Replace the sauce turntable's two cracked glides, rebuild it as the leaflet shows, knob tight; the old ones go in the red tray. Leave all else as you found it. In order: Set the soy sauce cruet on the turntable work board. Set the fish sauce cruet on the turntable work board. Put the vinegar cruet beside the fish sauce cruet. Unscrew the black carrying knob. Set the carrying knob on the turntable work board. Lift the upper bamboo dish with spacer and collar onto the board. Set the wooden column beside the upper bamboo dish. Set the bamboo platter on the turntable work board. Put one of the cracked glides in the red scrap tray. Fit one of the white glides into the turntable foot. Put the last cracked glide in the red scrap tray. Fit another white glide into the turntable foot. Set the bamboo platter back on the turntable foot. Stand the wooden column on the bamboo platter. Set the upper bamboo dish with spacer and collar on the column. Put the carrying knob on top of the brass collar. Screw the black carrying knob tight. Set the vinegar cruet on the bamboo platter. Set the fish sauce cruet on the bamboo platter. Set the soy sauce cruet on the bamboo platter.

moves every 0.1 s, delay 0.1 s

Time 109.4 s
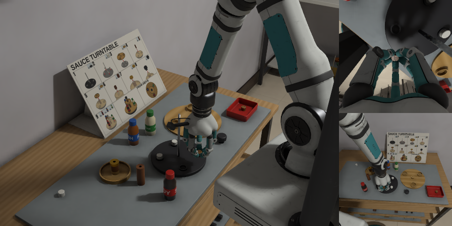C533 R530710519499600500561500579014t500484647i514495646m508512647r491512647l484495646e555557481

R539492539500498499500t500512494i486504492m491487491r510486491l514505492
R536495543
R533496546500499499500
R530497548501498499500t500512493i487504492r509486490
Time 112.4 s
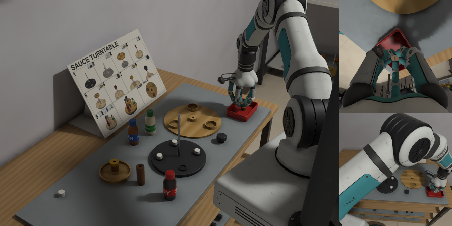C533 R571719599500600500554500584014t500484647i514495646m509511647r491512647l484494646e577594520

R501514499t500508496i494502497m495493495r505492495l506502497
R500508499t500503499i498501499m498498499r502497499l502501499
Rt500499500i501500500m500501500r500501500l499500500
hold
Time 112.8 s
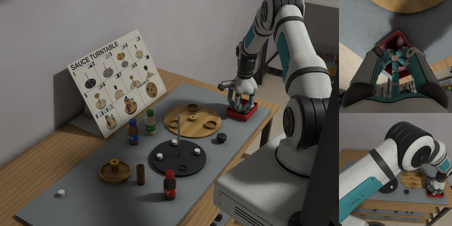C533 R571725600499600500554500584015t500483647i515495647m509512647r491513647l484494647e577596521

Ri501500500m501500500r500501500
Rt500499500i501500500m501500500l499500500
Rt500498499i502499499m502502499r499502499l498499499
Rt500498499r498502499
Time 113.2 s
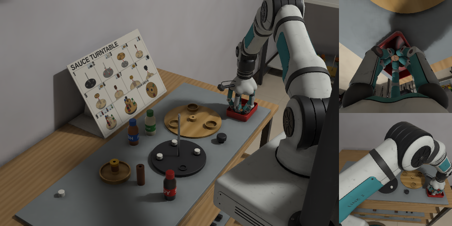C533 R571725599500600500554500584019t500481647i516494646m510513647r490514647l482494647e577596521

Ri502499500
Rm500501500r499501500l500500501
Rl501500501
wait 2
R500489499i502500501
